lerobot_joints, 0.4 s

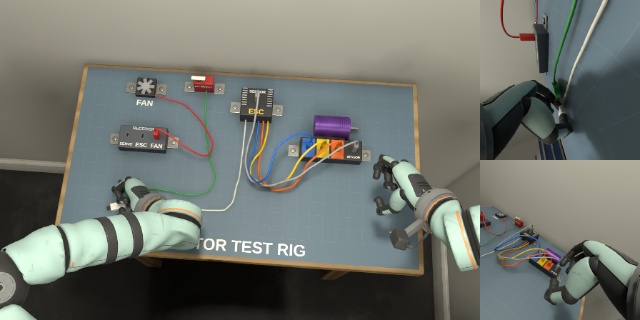R joints 116 91 -75 114 -104 65 -137, 568 -199 159, 4 40 -92, 100 4 6, 16, tips 14 19 91, 14 59 92, 5 36 62. L joints 129 54 -117 109 109 -119 120, 563 258 3, -20 67 -71, -96 -28 0, 3, tips 15 -27 90, 15 -49 92, 5 -37 59. Torso joints 111. Base. Camera 343 9 979, 31 1 -95, 3 -100 -1
{"right_j1.pos": 116.1, "right_j2.pos": 91.2, "right_j3.pos": -75.0, "right_j4.pos": 114.2, "right_j5.pos": -103.8, "right_j6.pos": 64.8, "right_j7.pos": -137.2, "right_grip.pos": 20, "right_thumb_x.pos": 14.4, "right_thumb_y.pos": 19.1, "right_thumb_z.pos": 91.0, "right_index_x.pos": 13.9, "right_index_y.pos": 59.3, "right_index_z.pos": 92.0, "right_middle_x.pos": 5.3, "right_middle_y.pos": 36.4, "right_middle_z.pos": 61.9, "left_j1.pos": 129.3, "left_j2.pos": 54.1, "left_j3.pos": -116.8, "left_j4.pos": 108.8, "left_j5.pos": 108.6, "left_j6.pos": -119.1, "left_j7.pos": 120.0, "left_grip.pos": 4, "left_thumb_x.pos": 14.9, "left_thumb_y.pos": -26.9, "left_thumb_z.pos": 89.7, "left_index_x.pos": 15.5, "left_index_y.pos": -49.2, "left_index_z.pos": 91.7, "left_middle_x.pos": 5.5, "left_middle_y.pos": -36.6, "left_middle_z.pos": 59.3, "t1.pos": 110.9, "forward.pos": 0.0, "left.pos": 0.0, "turn_left.pos": 0.0}

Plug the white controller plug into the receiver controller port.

{"right_j1.pos": 116.1, "right_j2.pos": 91.2, "right_j3.pos": -75.0, "right_j4.pos": 114.2, "right_j5.pos": -103.8, "right_j6.pos": 64.8, "right_j7.pos": -137.2, "right_grip.pos": 21, "right_thumb_x.pos": 14.7, "right_thumb_y.pos": 19.0, "right_thumb_z.pos": 91.0, "right_index_x.pos": 13.4, "right_index_y.pos": 59.3, "right_index_z.pos": 91.9, "right_middle_x.pos": 5.3, "right_middle_y.pos": 36.3, "right_middle_z.pos": 61.9, "left_j1.pos": 129.2, "left_j2.pos": 54.1, "left_j3.pos": -116.8, "left_j4.pos": 108.7, "left_j5.pos": 108.6, "left_j6.pos": -119.1, "left_j7.pos": 119.9, "left_grip.pos": 0, "left_thumb_x.pos": 17.9, "left_thumb_y.pos": -49.6, "left_thumb_z.pos": 74.5, "left_index_x.pos": 20.4, "left_index_y.pos": -27.0, "left_index_z.pos": 72.5, "left_middle_x.pos": 5.5, "left_middle_y.pos": -36.7, "left_middle_z.pos": 55.2, "t1.pos": 110.8, "forward.pos": 0.0, "left.pos": 0.0, "turn_left.pos": 0.0}
